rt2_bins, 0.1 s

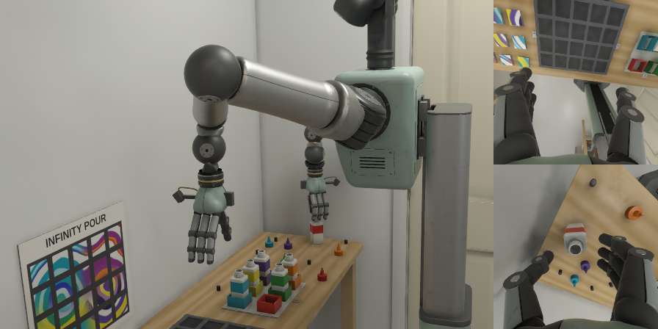R 388 -619 943, 0 0 -100, -55 84 0, 71, tips 0 -45 145, 23 43 147, 0 43 147, -23 43 146. L 392 273 1126, 0 0 -100, 0 -100 0, 126, tips 0 76 145, 23 -74 147, 0 -74 147, -23 -74 147. Base. Camera -158 1394 1575, 37 -91 -20, -93 -37 -4

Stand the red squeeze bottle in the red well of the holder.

0 127 129 120 128 128 128 153 128 130 128 128 125 128 128 125 128 128 125 128 128 128 128 128 128 128 0 128 128 128 128 128 128 128 128 128 128 128 128 128 128 128
